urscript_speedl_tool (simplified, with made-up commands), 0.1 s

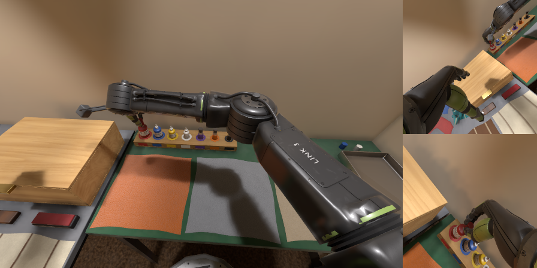R -230 387 455, 0 98 18, -30 -17 94, 7, tips 14 34 124, 23 52 124, 6 61 125, -10 43 56, -22 42 51. L -484 182 151, 0 100 -1, -21 -1 -98, 96, tips 15 12 123, 21 -106 124, 4 -106 125, -13 -107 122, -28 -104 102. Base. Head -8 45. Camera 494, 0 71 71, 100 0 0

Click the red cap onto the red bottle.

right: speedl(in_tool([0.005, 0.000, 0.014, 0.00, 0.00, 0.00]), a=5)
right: rq_move(255)
right: set_thumb([0.000, 0.000, 0.000])
right: set_index([0.000, 0.000, 0.000])
right: set_middle([0.000, 0.000, 0.000])
right: set_ring([0.000, 0.000, 0.000])
right: set_little([0.000, 0.000, 0.000])
left: speedl(in_tool([0.000, 0.000, 0.000, 0.00, 0.00, 0.00]), a=5)
left: rq_move(0)
left: set_thumb([0.000, 0.000, 0.000])
left: set_index([0.000, 0.000, 0.000])
left: set_middle([0.000, 0.000, 0.000])
left: set_ring([0.000, 0.000, 0.000])
left: set_little([0.000, 0.000, 0.000])
set_base([0.000, 0.000, 0.00])
set_head([0.00, 0.00])
